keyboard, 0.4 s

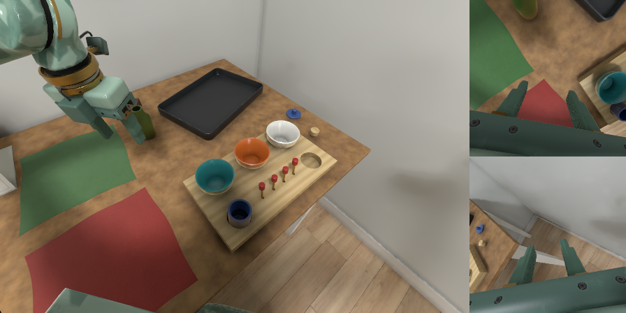R 580 338 267, -17 65 74, 94 32 -7, 40. L -227 276 276, 2 100 8, 98 -1 -21, 64. Base. Head 11 51. Camera 443, 0 78 62, 100 0 0

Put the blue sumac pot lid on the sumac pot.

R> d4 f32 w12 k11 e3 j7
